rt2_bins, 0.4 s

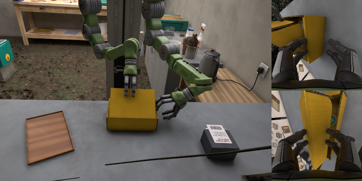R 533 112 134, 59 6 -81, -80 -8 -59, 52, tips 18 -34 147, 18 34 146, -18 34 147, -18 -34 146. L 559 282 65, 10 -74 -66, -6 66 -75, 56, tips 18 38 147, 18 -34 146, -18 -34 146, -18 38 147. Base. Camera 1342 165 674, -84 -2 -54, -7 100 6

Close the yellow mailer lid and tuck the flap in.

0 129 129 126 128 128 128 186 127 129 128 128 127 128 128 128 128 128 129 128 128 128 128 128 128 128 170 128 128 128 128 125 128 128 125 129 128 128 128 128 128 128
